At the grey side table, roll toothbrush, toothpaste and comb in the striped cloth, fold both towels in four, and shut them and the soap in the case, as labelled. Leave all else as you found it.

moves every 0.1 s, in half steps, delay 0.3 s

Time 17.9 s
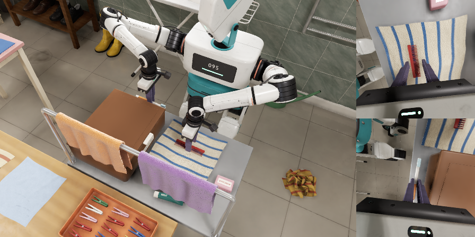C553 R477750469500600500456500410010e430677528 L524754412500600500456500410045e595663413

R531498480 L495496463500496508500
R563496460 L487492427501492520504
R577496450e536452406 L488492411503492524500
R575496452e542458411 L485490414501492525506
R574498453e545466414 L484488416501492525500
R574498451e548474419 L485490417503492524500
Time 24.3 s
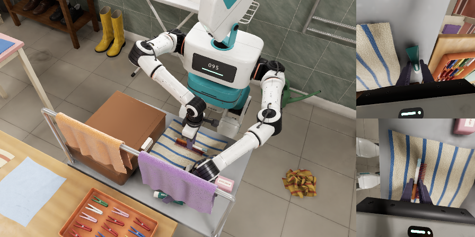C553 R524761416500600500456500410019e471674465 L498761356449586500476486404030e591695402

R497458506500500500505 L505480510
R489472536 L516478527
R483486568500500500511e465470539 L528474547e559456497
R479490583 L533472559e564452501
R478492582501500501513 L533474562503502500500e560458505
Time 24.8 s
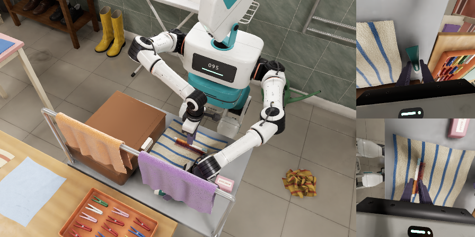C553 R523751419500600500456500410019e469669469 L500757359449586500476486404030e596691401

R478500564 L528482565507506498500
R480504544503500500503 L520490571511508497500
R479508535 L517496574511510497500
R478508534 L518498573511512497500
R479506532 L518496573511512497500
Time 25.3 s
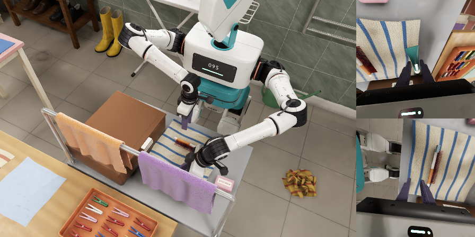C553 R518750438500600499456500410035e459663480 L507751376450586505473489404030e610681402

R479506532500500500505 L518494573512510495500
R481508534 L517494574512510495500
R480506531 L517496571511512497500e510492504
R488504519 L516502566511510497500
L515506559510508495500
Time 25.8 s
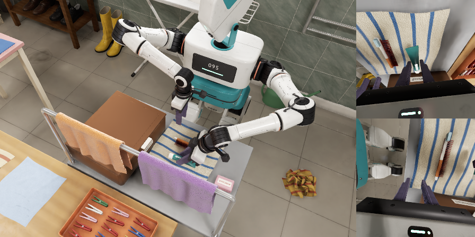C553 R512752447500600500456500410040e452664487 L512750396454587518464500407030e615679403

L514510556510508495500
L514508553508506497500
L510506533507504498500
hold
L500500500
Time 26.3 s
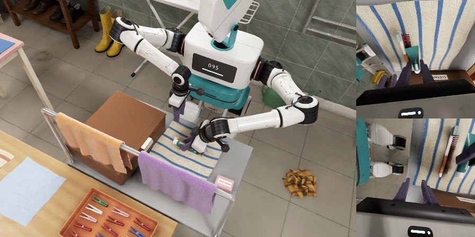C553 R511753449500600500456500410040e450664489 L516751412459586529457509410030e618679403

hold
hold
hold
L503516500
L506532500
L504528498
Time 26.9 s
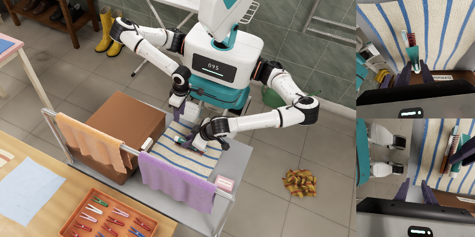C553 R511753449500600500456500410040e450664489 L517751414459586530456511411030e618679403

L501516499
L500510500
L500510500
hold
hold
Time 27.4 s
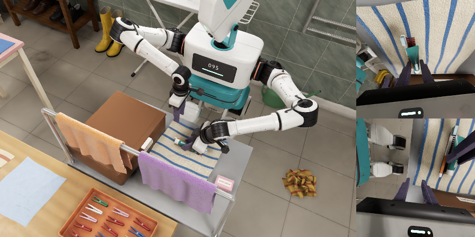C553 R511753449500600500456500410040e450664489 L518757414459586530456511411030e618682402

hold
hold
hold
hold
hold
L500500500500500500510
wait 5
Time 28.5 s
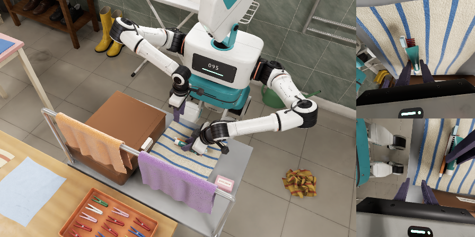C553 R511753449500600500456500410040e450664489 L518758414459586530456511411038e618682402

hold
hold
hold
L501498499
L507484495
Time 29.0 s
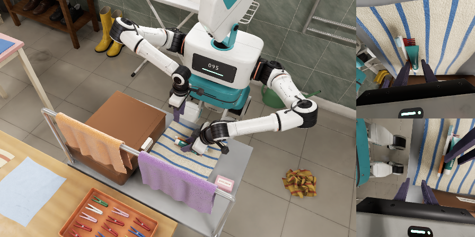C553 R511753449500600500456500410040e450664489 L518758414459586530456511411040e618682402

L514468491e513482506
L516462488
L521466492497500497500
L543480503491500489500
L566494516482502481500
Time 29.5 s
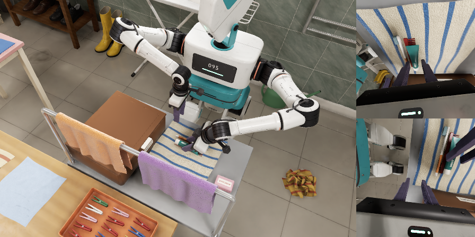C553 R511753449500600500456500410040e450664489 L520753412459586530456510411040e620679403

L578498521477502477500
L580500521479502476500
L580500521479502476500e521454530
L579500523480502474500
L569504524484500475500
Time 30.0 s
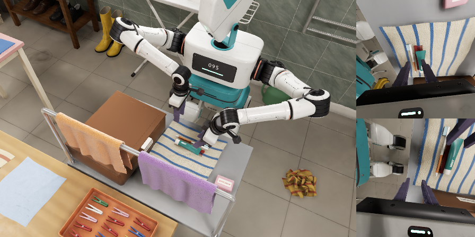C553 R511753449500600500456500410040e450664489 L535749415472594518456504410040e628670409

L561512525489500477500
L557516527490500478500
L551514524490500481500
L532508515495500488500
hold
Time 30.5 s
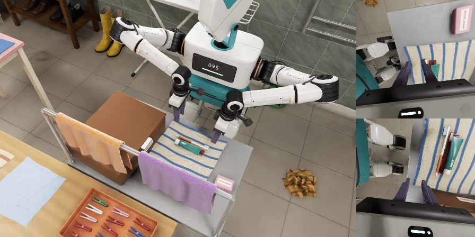C553 R511753449500600500456500410040e450664489 L554751421493600503456500410040e630661414

hold
hold
R497528497500500500497 L499528499500500500497e488504495
R495554493 L498554496e478512486
R497550495 L497550497e481514485
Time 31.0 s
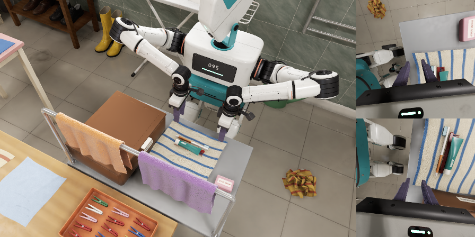C553 R511753449500600500456500410040e450664489 L560753424500600500456500410040e630660415

R501530499 L499528499e491508492
R501512501 L501512501
L500504500
hold
R500500500
